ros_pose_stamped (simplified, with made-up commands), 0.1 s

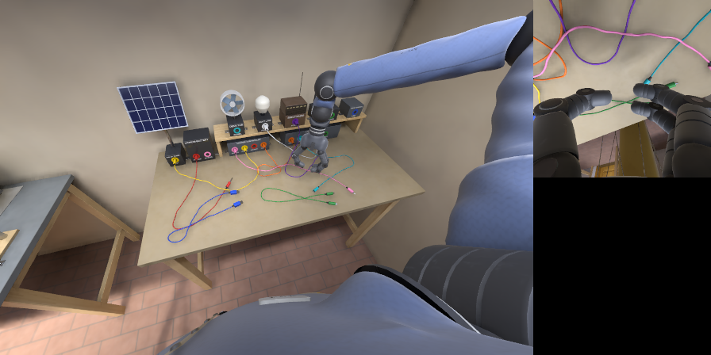R 638 -357 955, -14 10 -99, -59 -81 0, 30, tips 0 -27 159, 15 25 160, -15 25 160. Base. Head -15 49. Camera 132 -28 1557, 63 -17 -76, -26 -97 0
pose: {position: {x: 0.6381, y: -0.3574, z: 0.9547}, orientation: {x: -0.947, y: 0.309, z: 0.082, w: 0.025}}
gripper: {position: 0.0295}
thumb: {thumb_x: 0.0000, thumb_y: -0.0268, thumb_z: 0.1587}
index: {index_x: 0.0152, index_y: 0.0253, index_z: 0.1599}
middle: {middle_x: -0.0152, middle_y: 0.0250, middle_z: 0.1599}
base: {forward: 0.0000, left: 0.0000, turn_left: 0.000}
head: {pan: -0.260, tilt: 0.856}

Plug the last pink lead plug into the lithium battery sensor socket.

pose: {position: {x: 0.6108, y: -0.4075, z: 0.9550}, orientation: {x: -0.987, y: 0.134, z: 0.085, w: -0.003}}
gripper: {position: 0.0296}
thumb: {thumb_x: 0.0000, thumb_y: -0.0271, thumb_z: 0.1584}
index: {index_x: 0.0152, index_y: 0.0252, index_z: 0.1600}
middle: {middle_x: -0.0152, middle_y: 0.0253, middle_z: 0.1600}
